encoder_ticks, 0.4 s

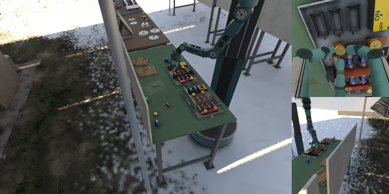R joints 92 15 82 5 -57 172, 68 -459 916, -1 0 -100, -8 100 0, 28, tips 0 -22 151, 19 11 151, -20 12 152. Torso joints 834. Base. Camera 1405 71 1890, -60 -41 -69, -50 86 -9
3098,2223,2978,2103,1395,4003,28,0,-22,151,19,11,151,-20,12,152,834,0,0,2048

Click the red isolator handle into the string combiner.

3023,2120,3180,2170,1280,3901,34,0,-26,153,22,13,152,-22,13,152,834,0,0,2048
